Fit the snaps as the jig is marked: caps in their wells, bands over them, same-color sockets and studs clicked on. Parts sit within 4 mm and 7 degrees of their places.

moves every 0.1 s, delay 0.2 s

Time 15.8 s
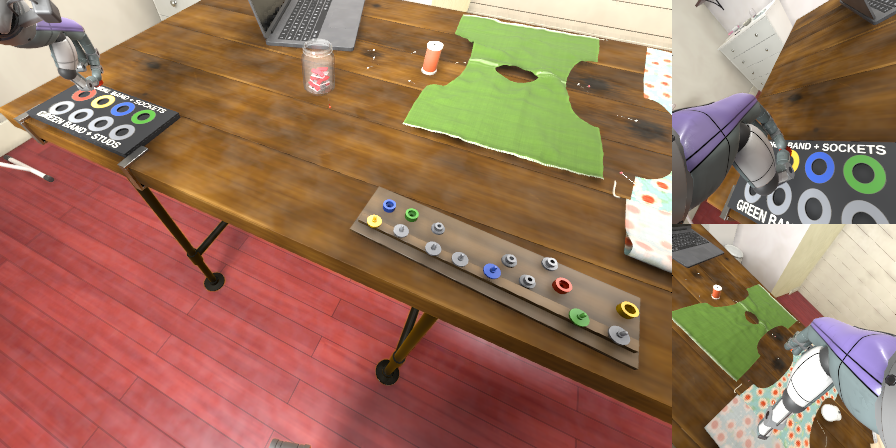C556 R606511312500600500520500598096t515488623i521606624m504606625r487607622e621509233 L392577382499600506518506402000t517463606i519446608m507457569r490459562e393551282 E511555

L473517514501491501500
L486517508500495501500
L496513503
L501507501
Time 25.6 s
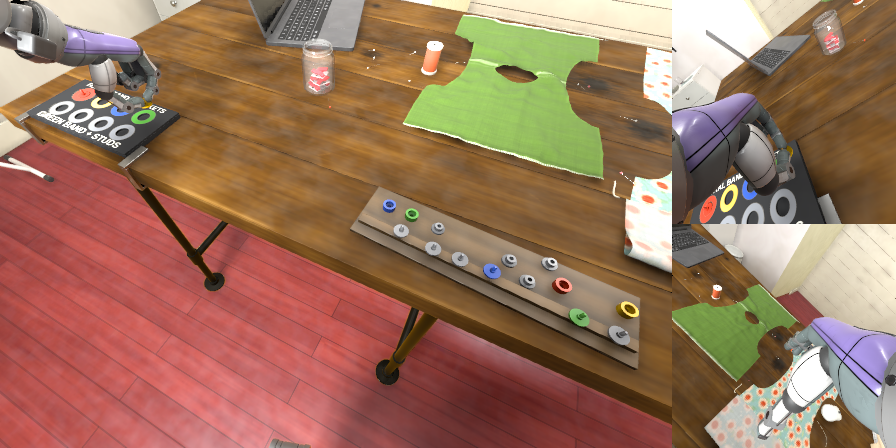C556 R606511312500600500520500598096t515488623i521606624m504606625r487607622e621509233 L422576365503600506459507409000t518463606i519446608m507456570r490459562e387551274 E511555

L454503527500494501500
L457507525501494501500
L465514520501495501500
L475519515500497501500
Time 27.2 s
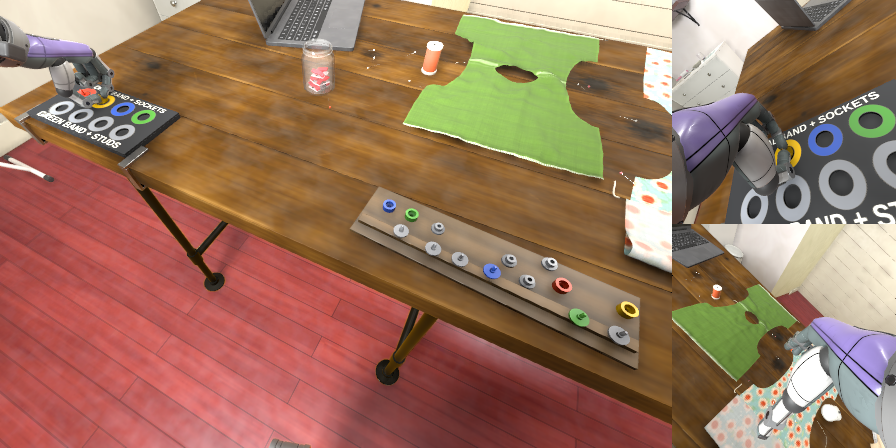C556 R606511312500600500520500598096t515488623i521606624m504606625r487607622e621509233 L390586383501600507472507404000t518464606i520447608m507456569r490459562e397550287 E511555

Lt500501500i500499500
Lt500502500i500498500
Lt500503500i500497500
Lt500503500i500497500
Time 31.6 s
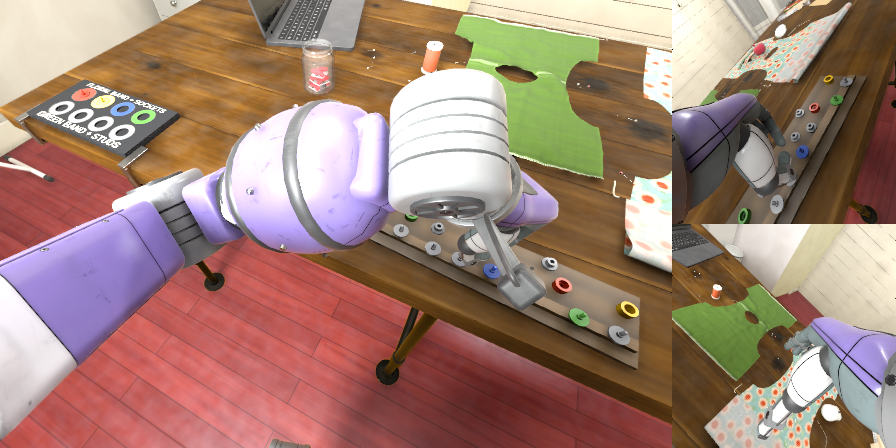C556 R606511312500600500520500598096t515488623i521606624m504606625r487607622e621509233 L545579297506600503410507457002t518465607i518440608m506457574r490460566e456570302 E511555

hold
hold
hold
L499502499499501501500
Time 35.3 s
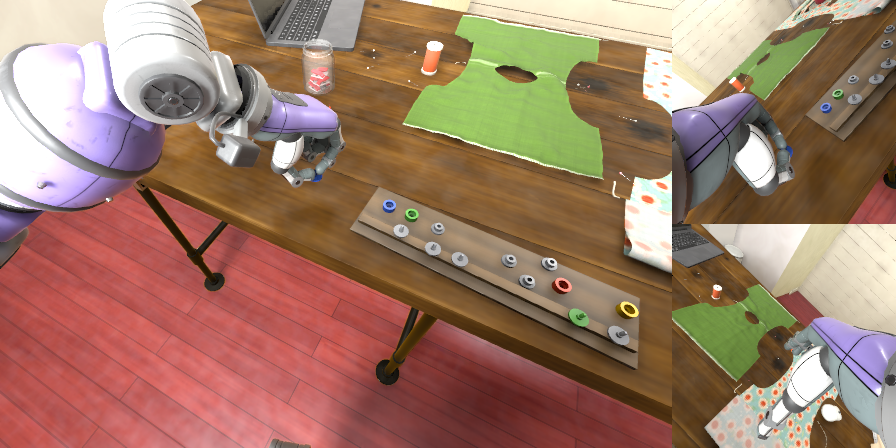C556 R606512312500600500520500598096t515488623i521606624m504606625r487607622e621509233 L491576327505600504425507434000t517463606i519446608m506457570r490459562e405561289 E511555

L454500526500493501500
L453500527500493501500
L453500527500493500500
L453500527501492500500
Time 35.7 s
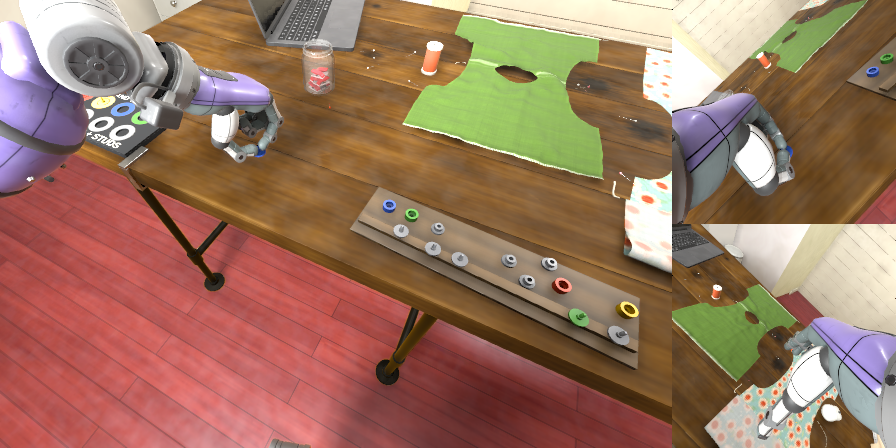C556 R606512312500600500520500598096t515488623i521606624m504606625r487607622e621509233 L473576337505600504432507427000t517463606i519446608m506457570r490459562e393555280 E511555

L453500527501492500500
L453500527500493500500e491487492
L453500526500493501500
L453500526500493501500
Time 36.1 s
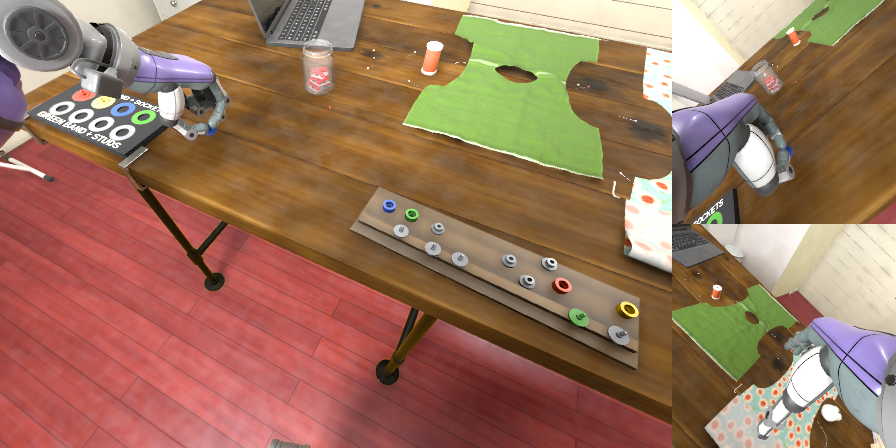C556 R606512312500600500520500598096t515488623i521606624m504606625r487607622e621509233 L450576350504600505442507419000t517463606i519446608m506457570r490459562e386549274 E511555

L454501526500493500500
L454500527500493500500
L453500527501492500500
L454503526501492501500
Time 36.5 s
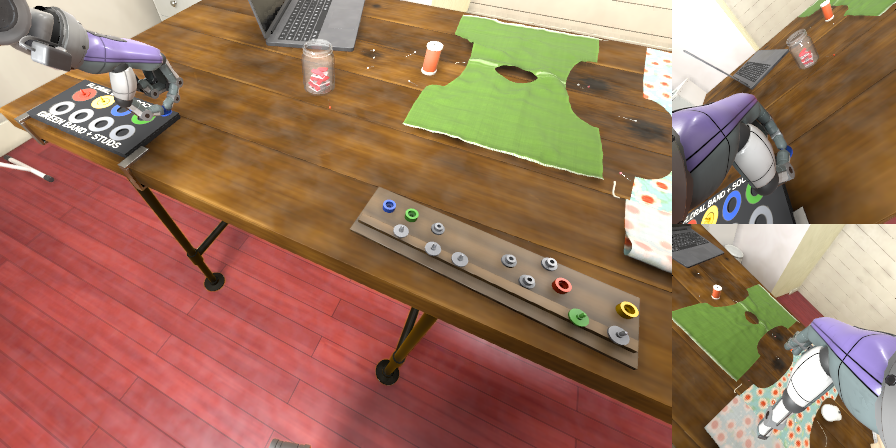C556 R606512312500600500520500598096t515488623i521606624m504606625r487607622e621509233 L431576360504600505449506414000t517463606i519446608m506457570r490459562e385546273 E511555

L455507526500493501500
L463514522500494501500
L474520515500496501500
L486518508
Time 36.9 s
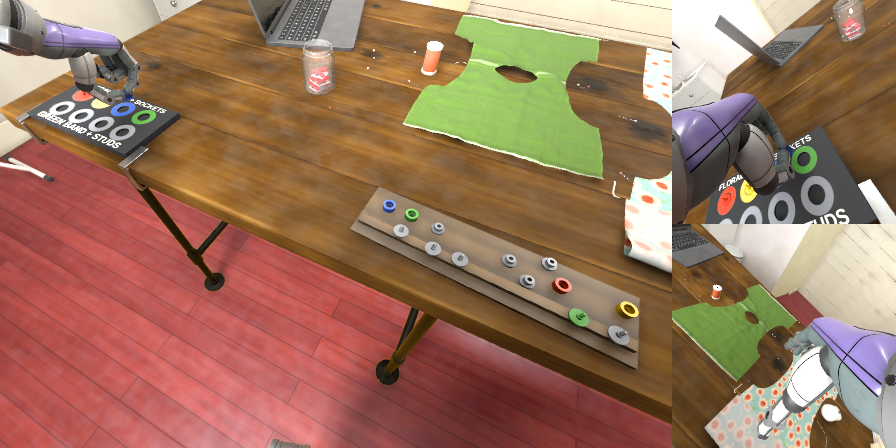C556 R606511312500600500520500598096t515488623i521606624m504606625r487607622e621509233 L408578373503600506460507408000t517463606i519446608m506457570r490459562e389547278 E511555

L495514503501499501500
L500508500
hold
hold
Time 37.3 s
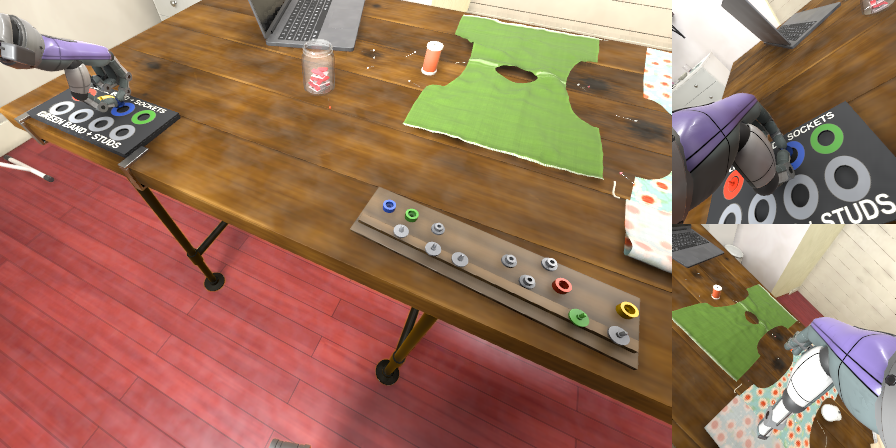C556 R606512312500600500520500598096t515488623i521606624m504606625r487607622e621509233 L401585378503600506464507407000t517463606i519446608m506457570r490459562e391550280 E511555

hold
L501502500
L501503500
L501503500
L500502500
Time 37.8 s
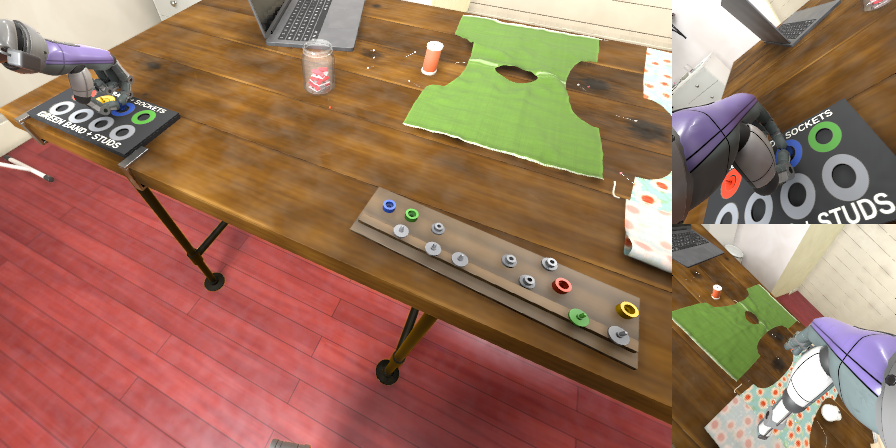C556 R606512312500600500520500598096t515488623i521606624m504606625r487607622e621509233 L401586378502600506464507407000t517463606i519446608m506457570r490459562e391550280 E511555

L500502500t500499500
Lt500501500i500499500
L500500500t500502500i500498500
Lt500503500i500497500
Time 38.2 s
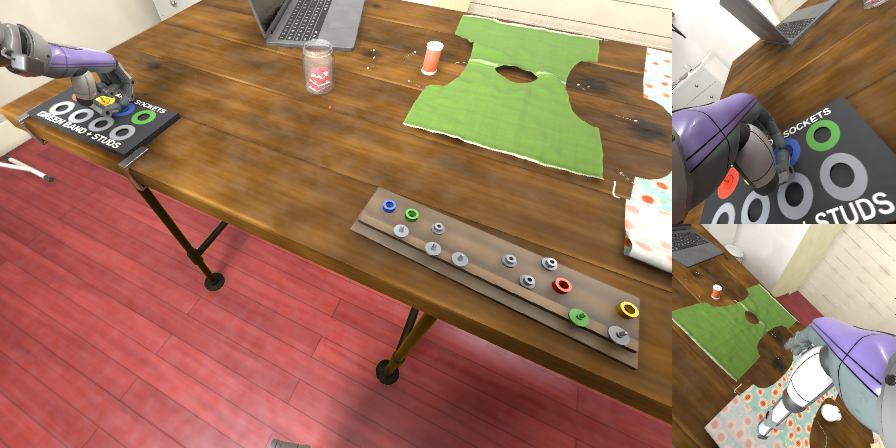C556 R606512312500600500520500598096t515488623i521606624m504606625r487607622e621509233 L401587378502600506464507407000t517463606i519446608m506457570r490459562e391551280 E511555

Lt500503500i499497500
Li499495500m500500502r500501502
Lt500500501r500501503
L500499500t500499500i500498500m500500502
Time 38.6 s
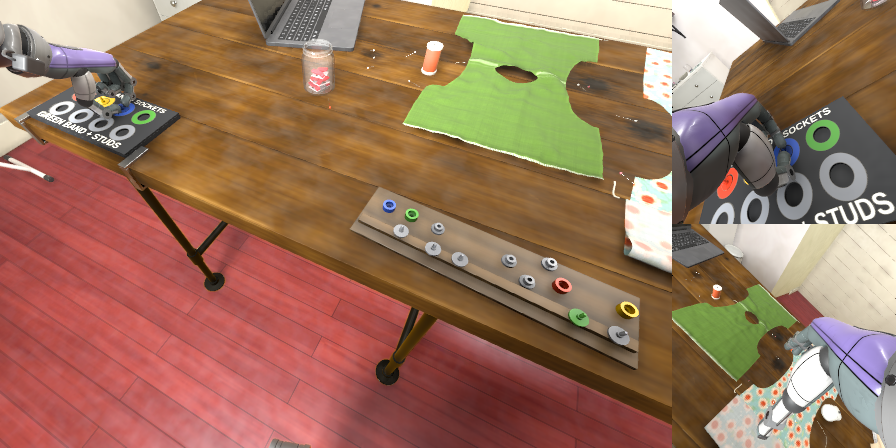C556 R606512312500600500520500598096t515488623i521606624m504606625r487607622e621509233 L401587378502600506464507407001t517466606i519444608m506457570r490459562e391551280 E511555

L500493500m500500502r500500502
L502486499m500500502
L512480493500502500500m500500502
L524477486500504499500
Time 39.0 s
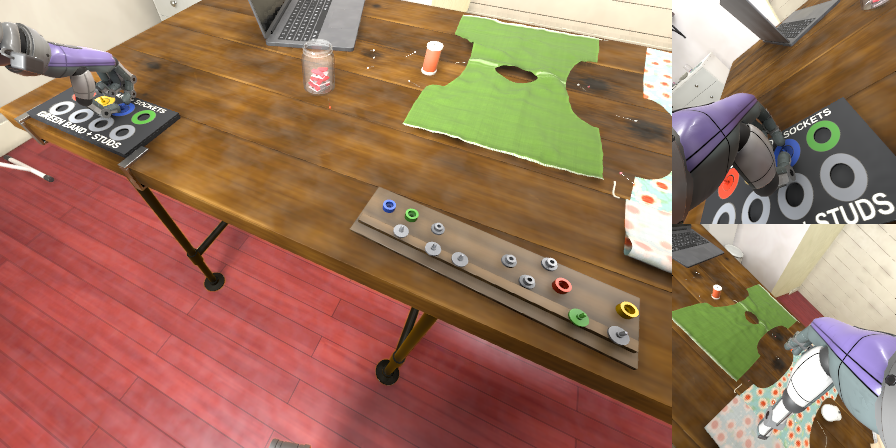C556 R606512312500600500520500598096t515488623i521606624m504606625r487607622e621509233 L401586378502600506464507407003t517466606i518440608m506457572r490460565e391550280 E511555

L535482479500506500500e488490487
L543490475500507500500e489493486
L547496473499508499500e492496488
L547499473499508499500
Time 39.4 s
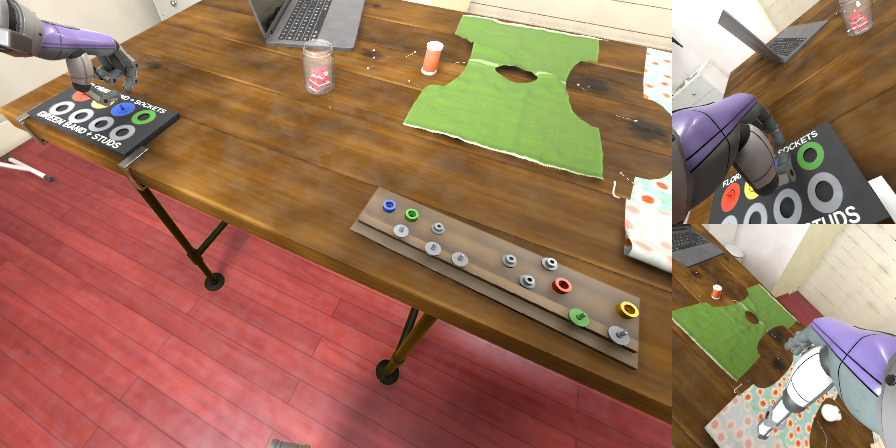C556 R606512312500600500520500598096t515488623i521606624m504606625r487607622e621509233 L411577372502600507459507409003t517466606i518440608m506457574r490460566e388547277 E511555

L546500473499508500500
L547501473500508500500
L547501473500508499500
L546500474499507499500
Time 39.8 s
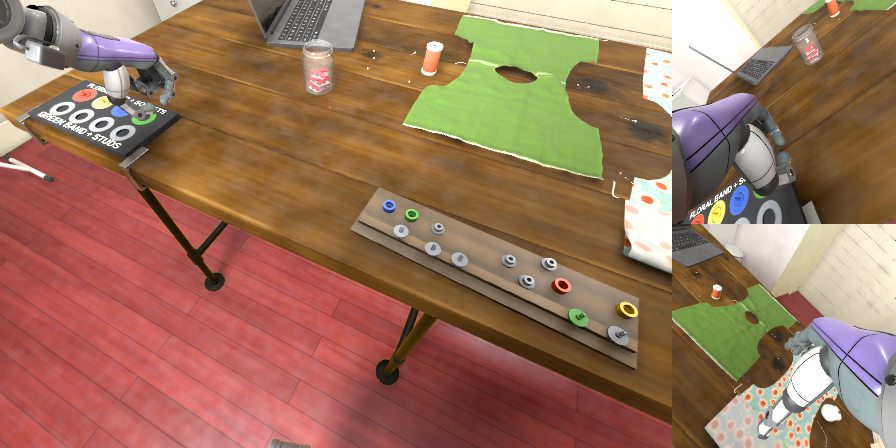C556 R606512312500600500520500598096t515488623i521606624m504606625r487607622e621509233 L431577361503600506449506414003t517466606i518440608m506457574r490460566e385546273 E511555

L546500474499507499500
L545500474500508499500
L547500473500508500500
L546500474500508500500
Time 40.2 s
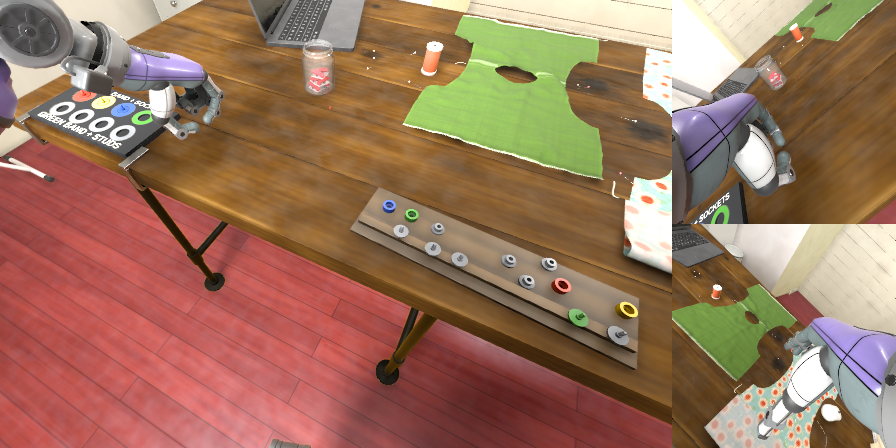C556 R606512312500600500520500598096t515488623i521606624m504606625r487607622e621509233 L451577349504600505440507420003t517466606i518440608m506457574r490460566e386549274 E511555

L547500474500508500500
L547500473500508499500
L546500473499507499500
L546500473499507500500
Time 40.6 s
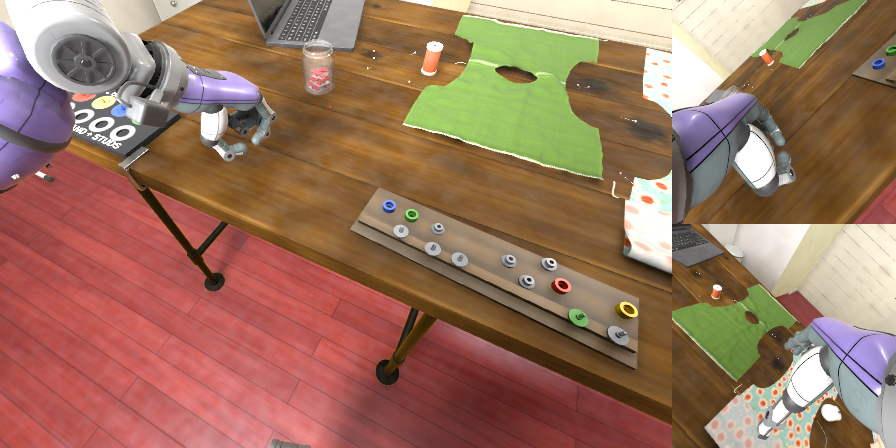C556 R606512312500600500520500598096t515488623i521606624m504606625r487607622e621509233 L471577337504600505431507428003t517466606i518440608m506457574r490460566e393555280 E511555

L546500474500508500500
L547500474500508500500
L546500473500508500500e537510522
L547500473500508500500
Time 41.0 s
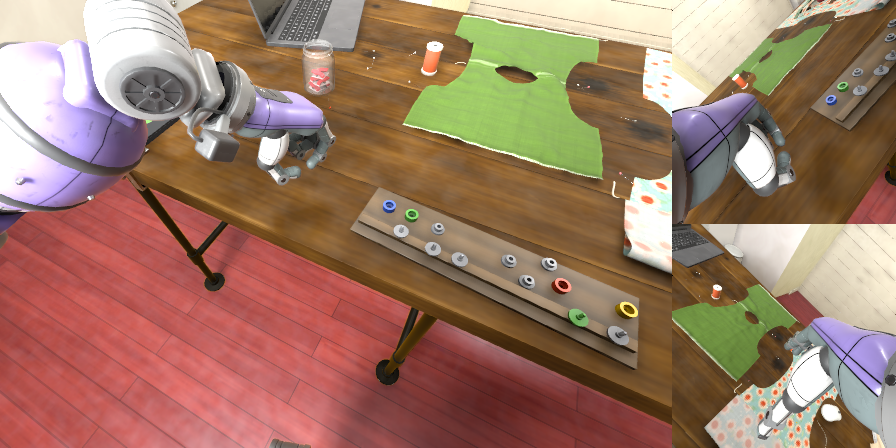C556 R606512312500600500520500598096t515488623i521606624m504606625r487607622e621509233 L492577326505600504423507436003t517466606i518440608m506457574r490460566e405562289 E511555

L546500474500508500500
L547500473500508499500
L545500474500507499500
L545500473500507500500
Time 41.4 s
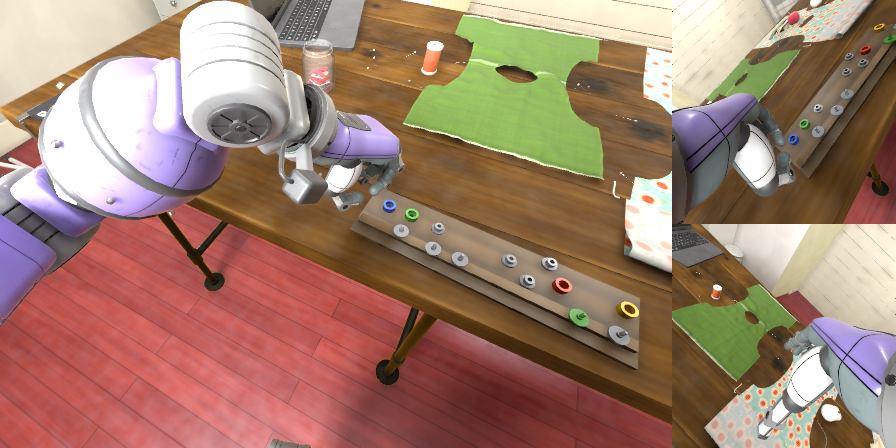C556 R606511312500600500520500598096t515488623i521606624m504606625r487607622e621509233 L512577314505600504416506446003t517466606i518440608m506457574r490460566e423566298 E511555

L546500473500507500500
L547500473500508500500
L546499474500508499500
L545500474500507499500
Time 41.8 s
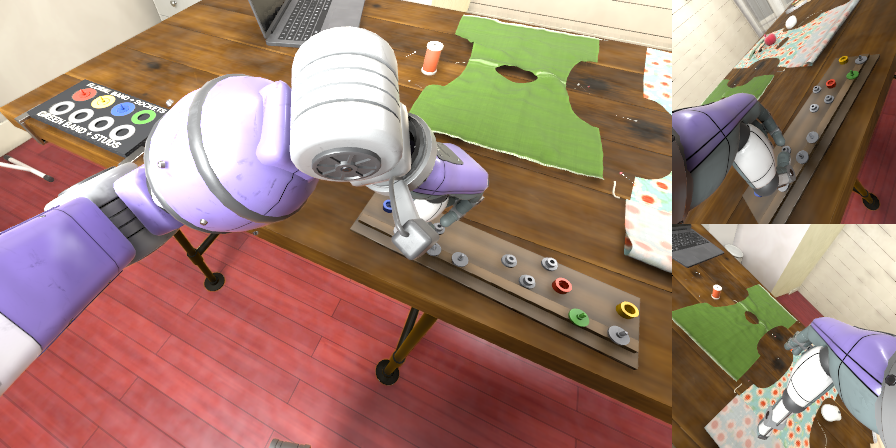C556 R606511312500600500520500598096t515488623i521606624m504606625r487607622e621509233 L532577302506600503411507455003t517466606i518440608m506457574r490460566e444569302 E511555

L546501473500508499500e545495497
L546502474500508500500e542494495
L541506476500507500500e535490497
L536509479500506499500e525482503
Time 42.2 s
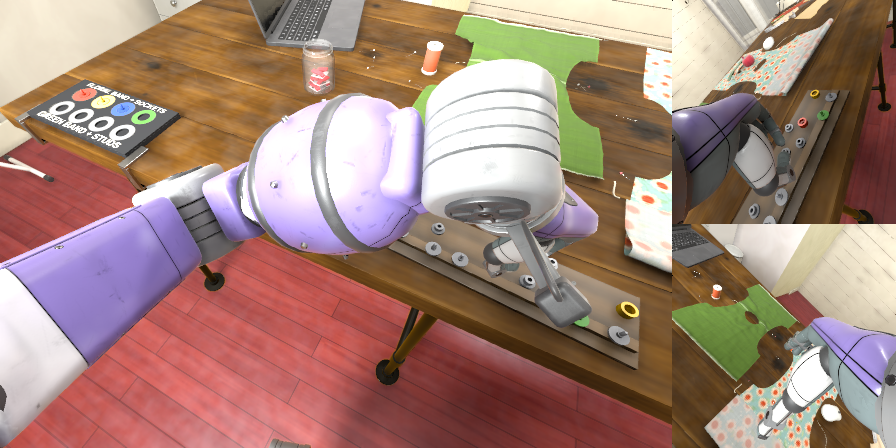C556 R606511312500600500520500598096t515488623i521606624m504606625r487607622e621509233 L550577292506600502407507464003t517466606i518440608m506457574r490460566e464567302 E511555

L522512487e510482506
L510512494499502499500e501487506
L502509499e497495504
hold
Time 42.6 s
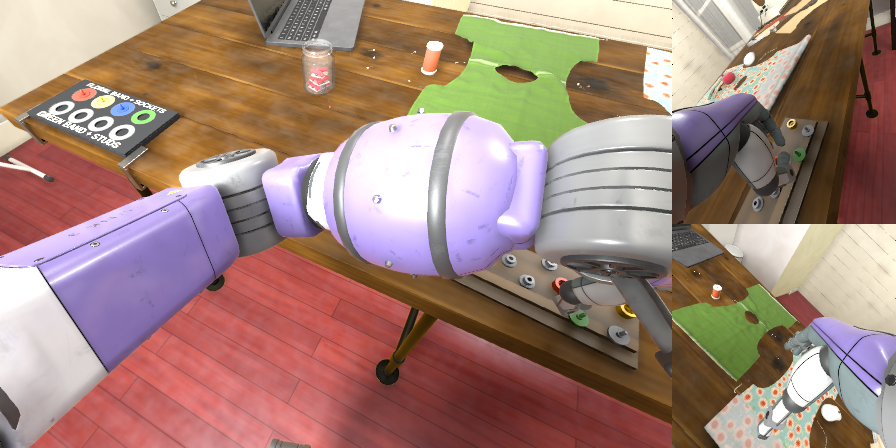C556 R606511312500600500520500598096t515488623i521606624m504606625r487607622e621509233 L567580282506600502404506474003t517466606i518440608m506457574r490460566e476561303 E511555

hold
hold
L500502499e499497501
L500504497501500500500e499495502
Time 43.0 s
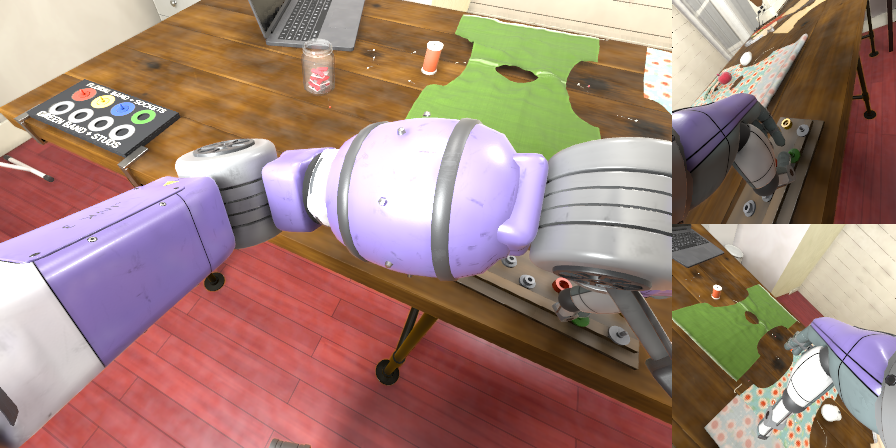C556 R606511312500600500520500598096t515488623i521606624m504606625r487607622e621509233 L568582281507600501403507475003t517466606i518440608m506457574r490460566e475560304 E511555

L499507498e498495503
L499508499e497497503
L500507500e498499501
L500505500e499501500
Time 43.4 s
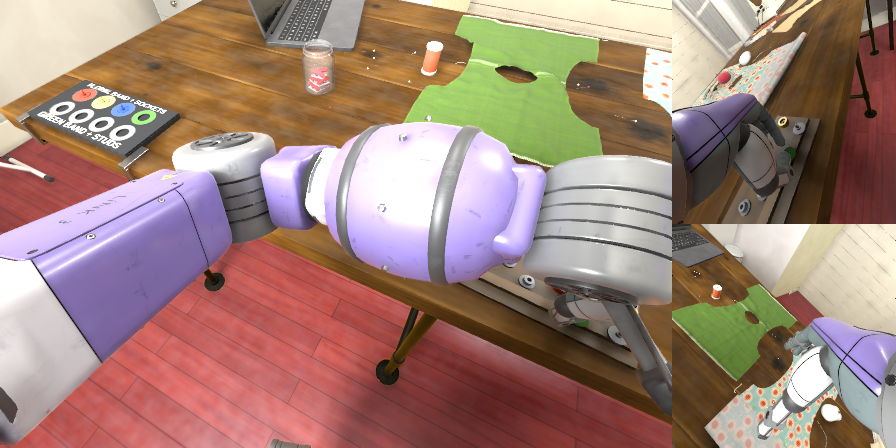C556 R606512312500600500520500598096t515488623i521606624m504606625r487607622e621509233 L568585281507600502403507475003t517466606i518440608m506457574r490460566e475558304 E511555

hold
L500501500
hold
Lt500499500i500502499m500500499r500500499
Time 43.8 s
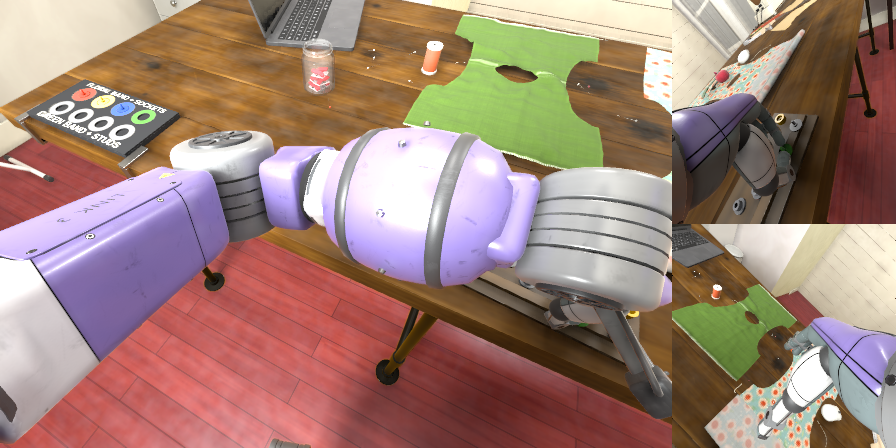C556 R606511312500600500520500598096t515488623i521606624m504606625r487607622e621509233 L568586281507600502403507475002t517466606i518440608m506457574r490460566e474558305 E511555

Lm500500497r500500498
L500500500r500500497
L500498500m500500498
L500494500m500500499
L499488500t500499500m500500499
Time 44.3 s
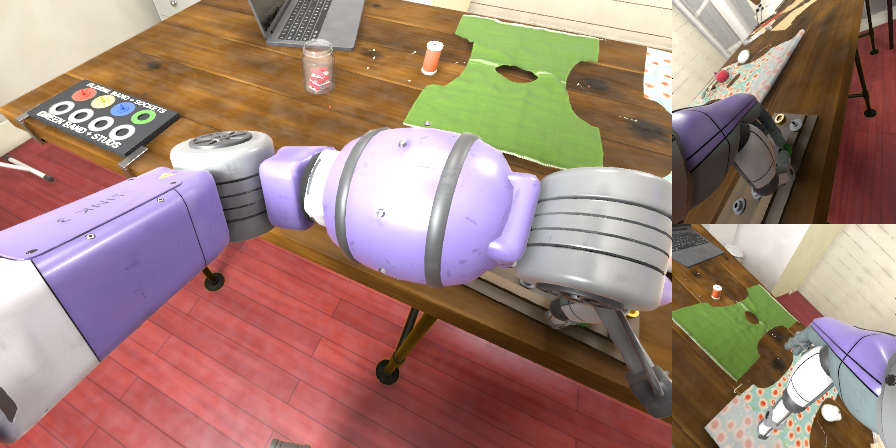C556 R606511312500600500520500598096t515488623i521606624m504606625r487607622e621509233 L568586281507600502403507475001t517465606i518442607m506457571r490460564e474558305 E511555

L493484504500498500500t500499501i500501501m500500504r500500503
L492488505t500496501i500504501
L495496503r500500503
Lt500497500i500505500
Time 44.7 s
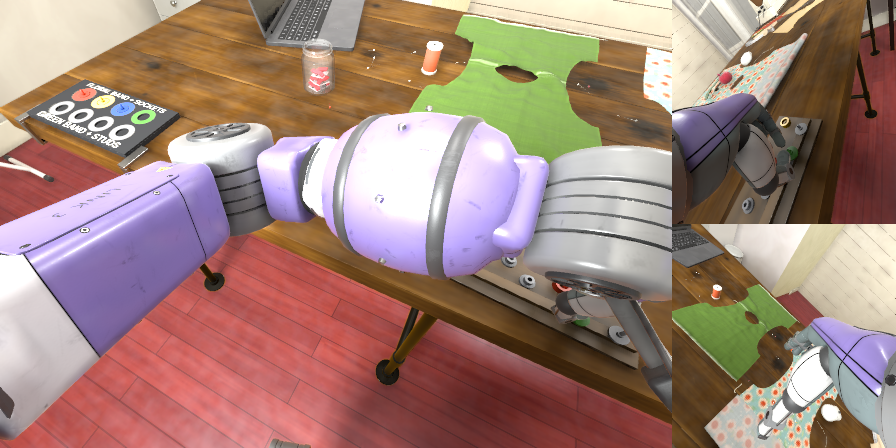C556 R606511312500600500520500598096t515488623i521606624m504606625r487607622e621509233 L567582281507600502404507474000t517464606i518442607m506457571r490460563e474556306 E511555

Lt500496500i500504500
L500499500t500505500i499495500
L500494500
L502492499
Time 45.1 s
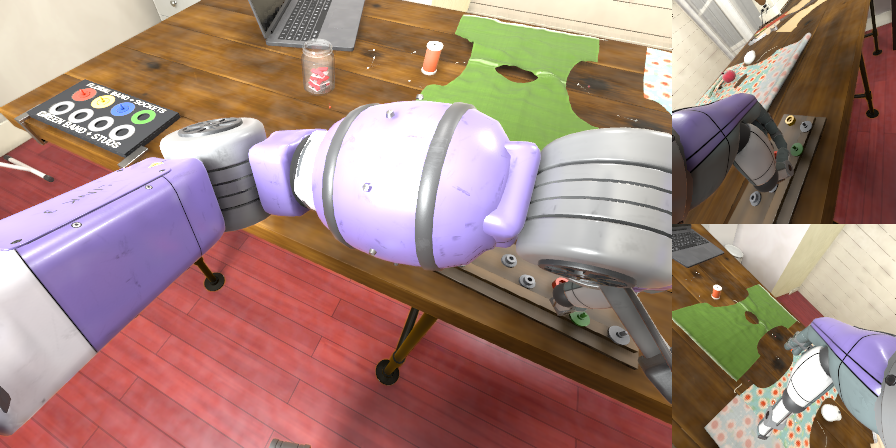C556 R606511312500600500520500598096t515488623i521606624m504606625r487607622e621509233 L565581282507600502404507473000t517460607i519447608m507457574r490460566e473556306 E511555

L506498498500501500500i500498500
L509505497e505494501
L506510498500501500500e502492502
L502510499e499495502
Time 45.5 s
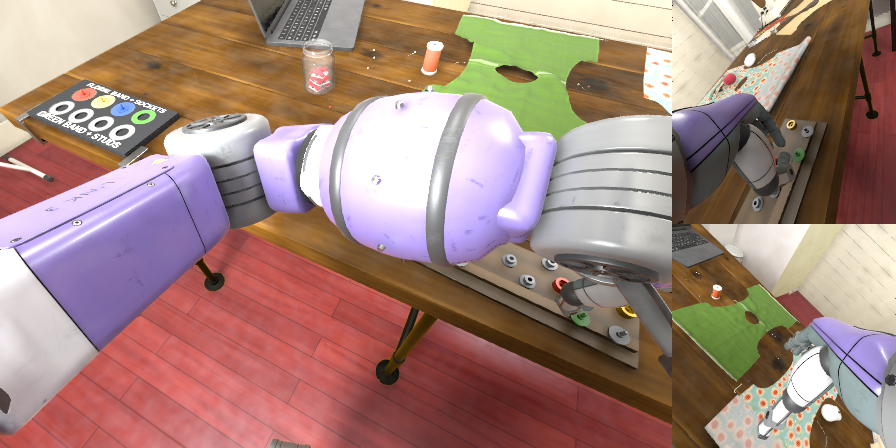C556 R606511312500600500520500598096t515488623i521606624m504606625r487607622e621509233 L567579282507600502404507474002t517466607i518441608m507457575r490460566e475554306 E511555

L500506500
hold
hold
L500502499
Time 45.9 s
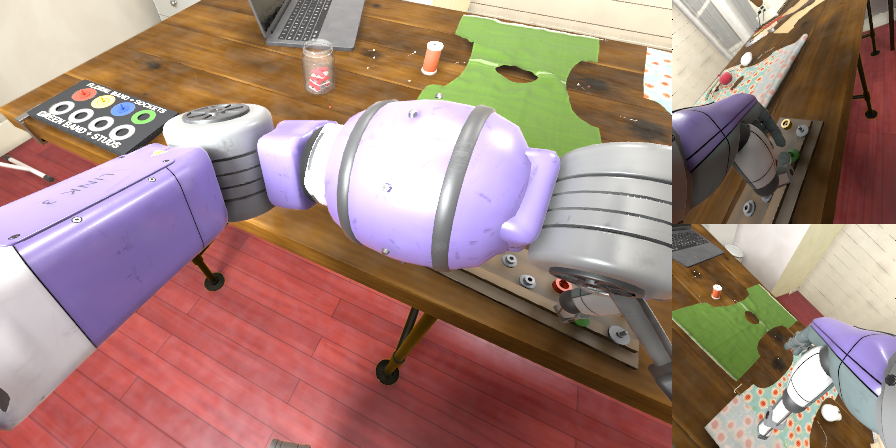C556 R606511312500600500520500598096t515488623i521606624m504606625r487607622e621509233 L568582281507600502404507475002t517466607i518441608m507457575r490460566e475552307 E511555

L500505498499500500500
L500507498
L500508500
L500508500
L500506500
